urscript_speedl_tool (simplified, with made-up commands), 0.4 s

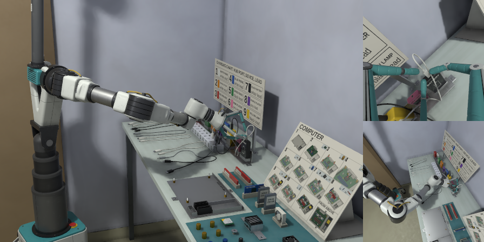R 323 676 1853, 88 47 3, -41 79 -46, 26, tips 0 -18 168, 17 12 169, -16 9 168. Base. Camera 796, 0 31 95, 100 -1 0

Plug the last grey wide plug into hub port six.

speedl(in_tool([-0.002, 0.000, -0.056, 0.00, 0.00, 0.00]), a=5)
rq_move(220)
set_thumb([0.000, 0.000, 0.000])
set_index([0.000, -0.002, -0.001])
set_middle([0.000, 0.000, 0.000])
set_base([0.000, 0.000, 0.000])
